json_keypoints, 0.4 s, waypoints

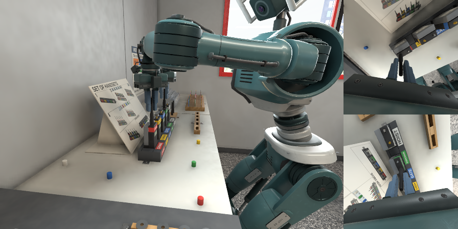R 455 -190 193, 0 0 -100, -99 15 0, 16. L 453 81 194, 0 0 -100, -71 -70 0, 14. Base. Camera 288 727 346, 13 -96 -26, -99 -14 2
{"right": {"points": [455.3, -189.9, 312.8, 472.9, -192.4, 192.8, 437.7, -187.1, 192.8]}, "left": {"points": [452.6, 81.1, 314.4, 440.3, 68.5, 194.5, 464.9, 92.7, 194.4]}, "base": [0.0, 0.0, 0.000]}

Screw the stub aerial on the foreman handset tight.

{"right": {"points": [455.3, -189.8, 312.7, 467.3, -177.7, 192.7, 443.0, -202.0, 192.8]}, "left": {"points": [452.8, 80.8, 314.5, 454.5, 63.9, 194.5, 450.0, 97.1, 194.5]}, "base": [0.2, 0.1, 0.000]}
